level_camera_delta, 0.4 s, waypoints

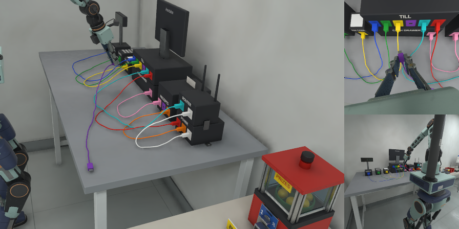R -234 530 1551, 33 90 29, 67 0 -75, 17. Base. Camera 1547, 4 46 89, 100 -8 0

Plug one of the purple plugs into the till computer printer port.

R557510504500531499483 B500500500
